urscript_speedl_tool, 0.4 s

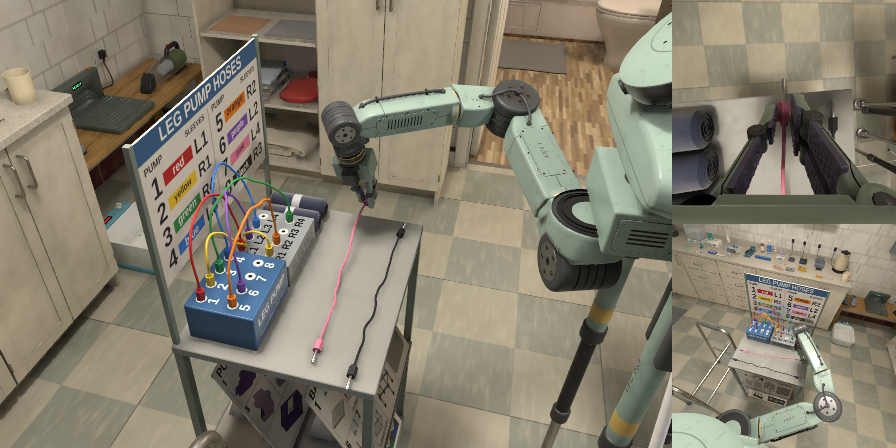R 66 780 1135, 25 92 29, 92 -13 -36, 15. Camera 858, 0 60 80, 100 1 0

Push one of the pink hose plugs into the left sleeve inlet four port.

speedl(in_tool([0.036, -0.031, -0.126, 0.19, -0.52, 0.41]), a=5)
rq_move(243)
